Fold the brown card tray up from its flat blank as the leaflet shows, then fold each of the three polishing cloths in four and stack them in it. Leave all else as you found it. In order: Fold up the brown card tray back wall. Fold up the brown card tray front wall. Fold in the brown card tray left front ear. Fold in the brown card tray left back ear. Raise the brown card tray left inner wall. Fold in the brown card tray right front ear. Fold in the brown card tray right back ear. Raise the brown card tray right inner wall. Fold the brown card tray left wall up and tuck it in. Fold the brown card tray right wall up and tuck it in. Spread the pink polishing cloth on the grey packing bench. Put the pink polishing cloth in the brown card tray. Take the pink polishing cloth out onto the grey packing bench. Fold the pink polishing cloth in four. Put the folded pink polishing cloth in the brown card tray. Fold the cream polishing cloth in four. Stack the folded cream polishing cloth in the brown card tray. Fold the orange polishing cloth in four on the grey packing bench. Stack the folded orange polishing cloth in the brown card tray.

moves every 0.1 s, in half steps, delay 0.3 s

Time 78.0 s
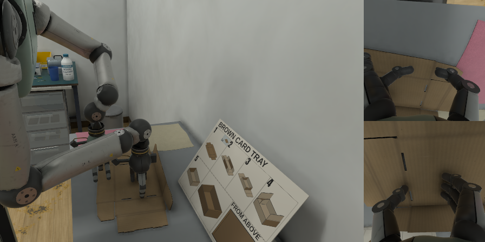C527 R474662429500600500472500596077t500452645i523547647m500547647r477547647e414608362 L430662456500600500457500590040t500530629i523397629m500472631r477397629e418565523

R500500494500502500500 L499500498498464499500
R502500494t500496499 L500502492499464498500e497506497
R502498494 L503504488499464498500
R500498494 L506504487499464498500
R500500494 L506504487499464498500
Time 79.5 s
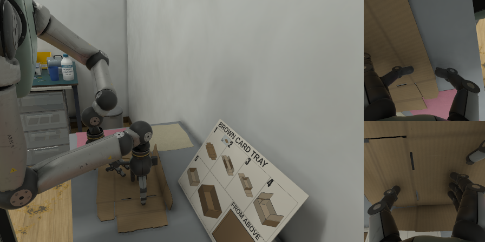C527 R475662425500600499474501597105t500438645i523560647m500560647r477560647e412608360 L433665449506600500400506507040t500530629i523397629m500472631r477397629e414574519

R499504498 L503504488501466498500
R499504498 L502508492499476498500
L499512496
R498502499 L498510499
hold
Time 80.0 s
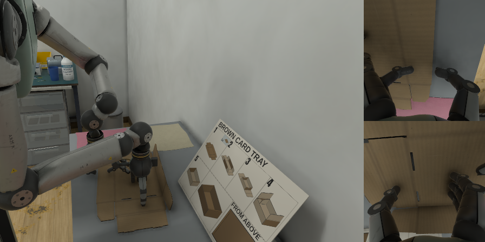C527 R475664425500600499474501597105t500438645i523560647m500560647r477560647e413608360 L434666447507600501402507480040t500530629i523397629m500472631r477397629e413578515

hold
Ri500500499
hold
L498498499
hold
L498498499
hold
Rm500501499
hold
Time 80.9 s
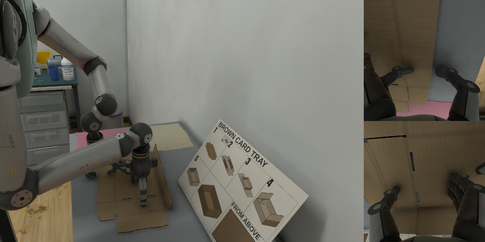C527 R475664425500600499474501597105t500438645i523560646m500560647r477560647e413608360 L434667447508600501402508480040t500530629i523397629m500472631r477397629e413578515

R498504499
R498512499
R499522498
R499528498i500500501m500499501
R499532498498500499500 L500500500
hold
R499532498
hold
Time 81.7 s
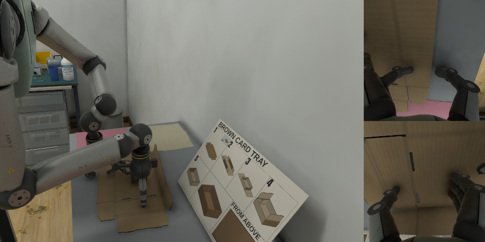C527 R475664425501600501474499596106t500437644i523560646m500561646r477560647e412608361 L433667447508600501402508480040t500530629i523397629m500472631r477397629e413578515

R499530498t500502501i500501501
hold
Rr500501500
hold
Rt500503502r500502500
Ri500502502
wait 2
R499530498t500503501r500499500 L502504501
Ri500503501 L504508501
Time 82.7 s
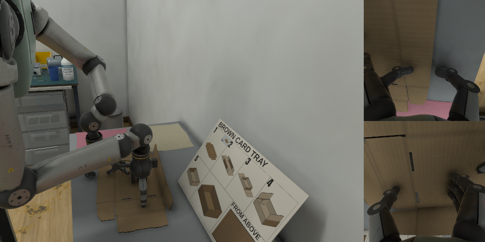C527 R475664425500600501474499596106t500437645i523560647m500560647r477561647e412608361 L433667447508600501402508480040t500530629i523397629m500472631r477397629e413578515

L504508501
Rt500504501i500503500 L504504499
L504502499
L506502502
Ri500503500 L506502502
